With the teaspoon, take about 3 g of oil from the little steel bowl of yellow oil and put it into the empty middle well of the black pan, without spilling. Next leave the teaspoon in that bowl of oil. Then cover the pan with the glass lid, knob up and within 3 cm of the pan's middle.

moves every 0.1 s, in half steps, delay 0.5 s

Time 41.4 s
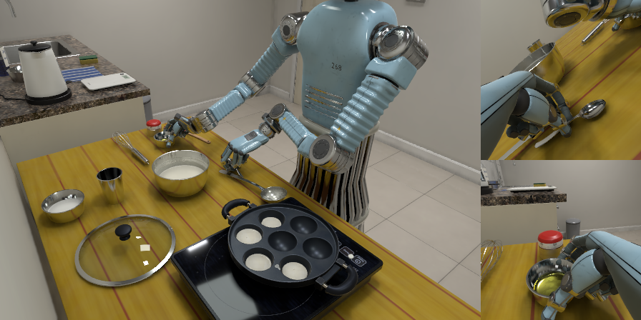C531 R421659557439577481471500596082t516536628i526637627m507632627r490565558l478562551e507611585 L490662510494600507592502540003t516426627i525406628m507406627r491437567l479439559e558616452

L500488500
hold
hold
R500492500 L501490499
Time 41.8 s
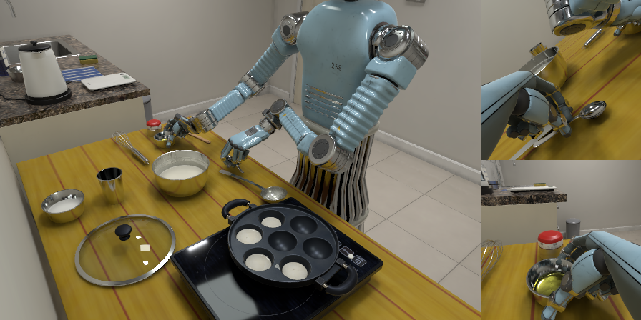C531 R421659557439577481471500596082t516536628i526637627m507632627r490565558l478562551e507611585 L490657510494600507592502540003t516426627i525406628m507406627r491437567l479439559e557615452

R501486499 L500478497
R503474497 L500464489501500499500e488488487
R503464492500496500500 L502450476502500496500
R507456475500488500500 L502444446502502490500
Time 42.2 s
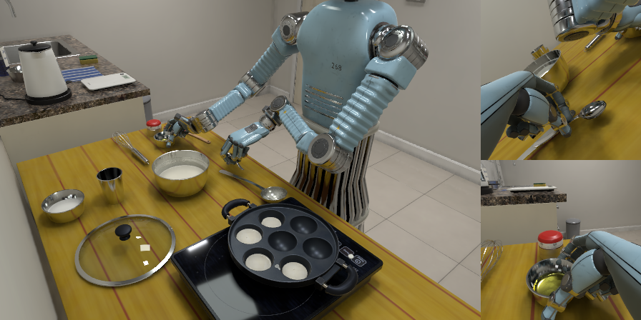C531 R421659557439577481471500596082t516536628i526637627m507632627r490565558l478562551e507611585 L490655510494600507592502540003t516426627i525406628m507406627r491437567l479439559e557615452

R513452455500480500500 L503444418503502486500
R518450434500474500500e491486511 L504444404505502485500e510470420
R523450422500468500500e486486508 L503446400505502485500e513464417
R522450417501464499500e484488504 L506448400505502485500e520464422
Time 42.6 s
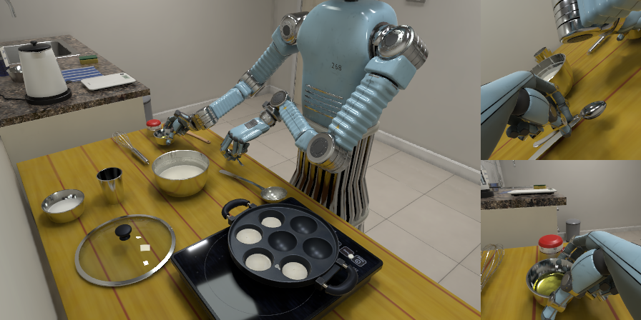C531 R422653556439577479468500595082t516536628i526637627m507632627r490565558l478562551e507610586 L490646506497600508592500540003t516426627i525406628m507406627r491437567l479439559e555613449

R523450416501464499500e483490499 L508452400505502485500e529462425
R525452415500464500500e483490496 L511458397505504487500
R525454415500462500500e480490494 L514462397505504490500
R528460415500462500500e481492491 L518468396506502492500
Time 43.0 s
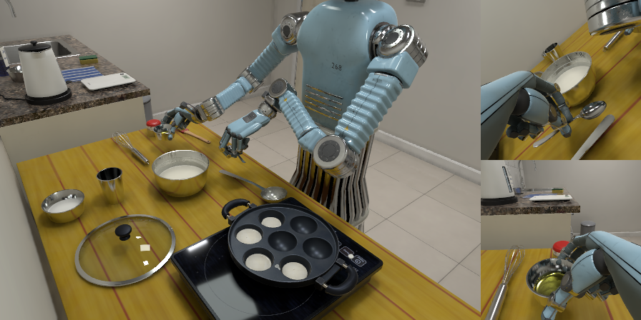C531 R426642541445577467449500586082t516536628i526637627m507632627r490565558l478562551e505607589 L491634485509599512592487538003t516426627i525406628m507406627r491437567l479439559e557607432

R530464415500464500500e479494486 L523476395505504493500
R535470414500464500500e481496485 L527482394504504496500
R538476414499464501500e484498482 L533488394507504499500
R539482415497464500500e484500480 L534492395506504500500
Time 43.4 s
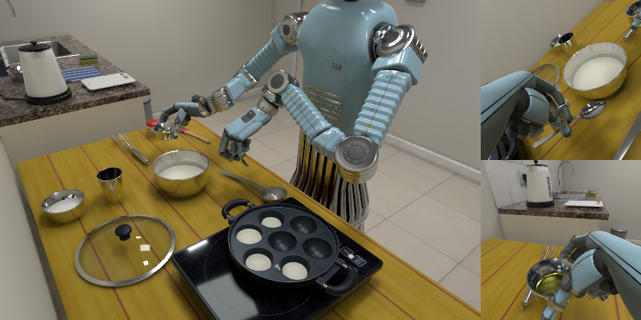C531 R431633524455578456430500571082t516536628i526637627m507632627r490565558l478562551e501605588 L494626466517597516591479535003t516426627i525406628m507406627r491437567l479439559e566598415

R542486415499464499500e484502477 L534496398504502502500
R545488416500464500500e484504474 L532498402504502502500
R545490416500462500500e484502471 L531500406503502503500
R545490416499462499500e484502471 L532504411503502503500
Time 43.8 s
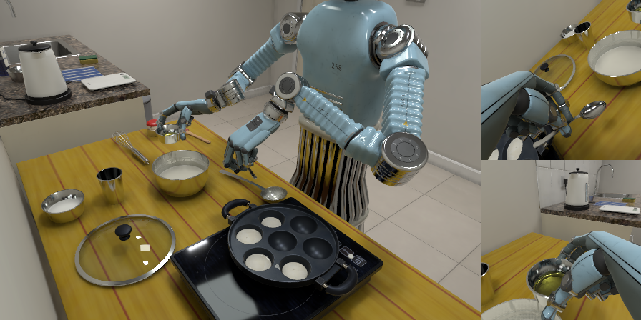C531 R441626502470578444411499546082t516536628i526637627m507632627r490565558l478562551e496604583 L501621439521596520592474530003t516426627i525406628m507406627r491437567l479439559e585589402

R546490417499464499500e484502468 L533506415501502504500
R550492419500464500500e484500468 L533508418500502506500
R554492423499464501500e484500468 L533510418500502506500
R561494428499464499500e487502471 L534512419501502504500
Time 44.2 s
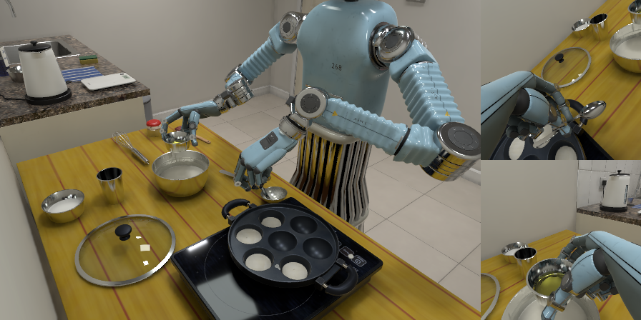C531 R451624482487578439402500520082t516536628i526637627m507632627r490565558l478562551e493605577 L508621418520595523593474527003t516426627i525406628m507406627r491437567l479439559e605581397

R568496432499464499500e489502470 L533512421501502504500e535490509
R573496435499464499500t500510501i500490500e491502470 L531510425500502506500
R578498440500464500500e493502471 L530510432500502506500
R580498442500464500500e493502469 L522506447500502503500
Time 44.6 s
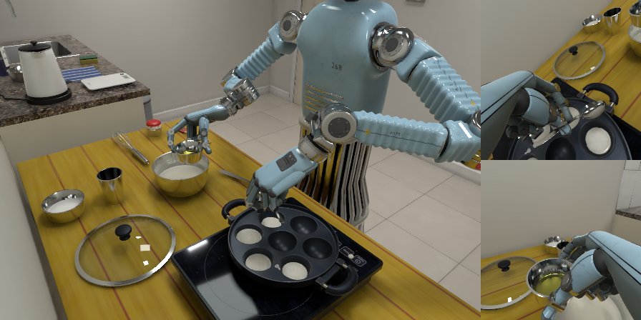C531 R464622464505578437400500492082t516536628i526637627m507632627r490565558l478562551e489605570 L515623400517596523594478525003t516426627i525406628m507406627r491437567l479439559e618574398

R582498444499464499500e493502466 L514502468500502503500
R583500445499464499500e493502463 L506502486
R583498445500464500500e492500459
R582500444500464500500e491498451
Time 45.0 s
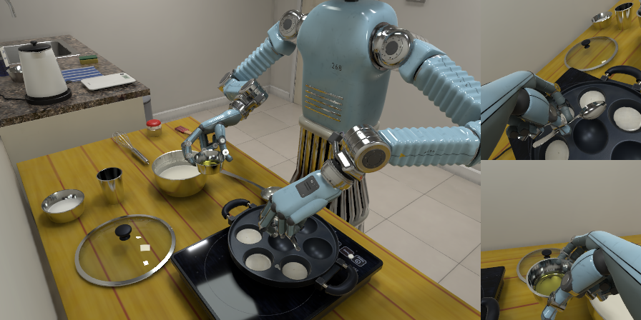C531 R481622450521578441406500466083t516535627i526637627m507632627r490565558l478562551e487606562 L522625384513596524596481523003t516426627i525406628m507406627r491437567l479439559e624572399

R577500445501466499500e491496449
R569500450503470497500e492492444
R559500454509476498500e490488442
R541504462514484498500e491484437
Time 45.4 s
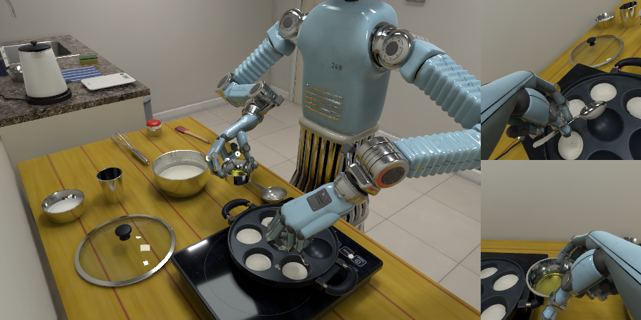C531 R498622440535578448417500444083t516535627i527637626m507633626r490565558l478562551e486607553 L523626381512596524596482522003t516426627i525406628m507406627r491437567l479439559e625572399

R528506469517490498500e491482440
R515506472520494498500
R508508476523498498500
R505508476523500498500
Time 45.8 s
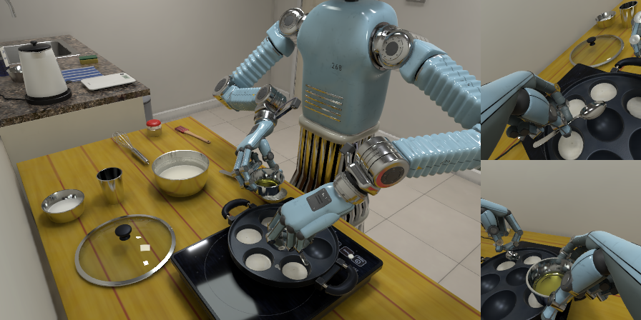C531 R515622428547580462433504426083t516535627i527637626m507633626r490565558l478562551e484605540 L523625381513596523596482522003t516426627i525406628m507406627r491437567l479439559e625572399

R507508478524500500500
R505506479524500500500
R504506480521500499500
R503504486516500499500
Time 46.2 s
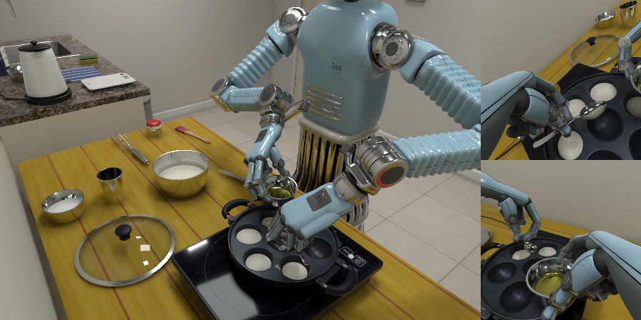C531 R519625422550584477436517425083t516535627i527637626m507633626r490565558l478562551e483601527 L523626381513596523596482522003t516426627i525406628m507406627r491437567l479439559e625572399

R503502492510502499500t500509501i499489501m500491500
hold
hold
hold
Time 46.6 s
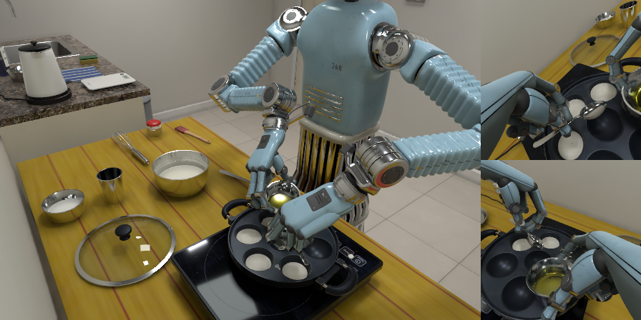C531 R520627418550586492436530429083t516535627i527637626m507633626r490565558l478562551e484596514 L523626381513596523596482522003t516426627i525406628m507406627r491437567l479439559e625572399

hold
hold
hold
hold
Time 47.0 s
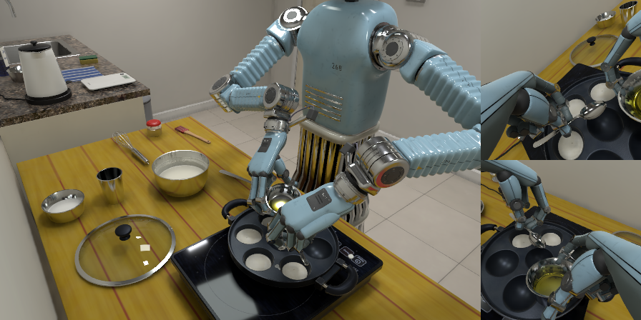C531 R520627418550586494436533431083t516535627i527637627m507632627r490565558l478562551e485594511 L523626381513596524596482522003t516426627i525406628m507406627r491437567l479439559e625572399

hold
hold
hold
hold
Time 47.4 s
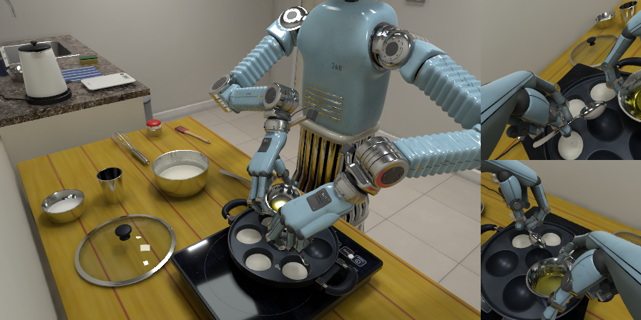C531 R520627418550586494436533431083t516535627i527637627m507632627r490565558l478562551e485594511 L523626381512596524596482522003t516426627i525406628m507406627r491437567l479439559e625572399

hold
hold
hold
hold
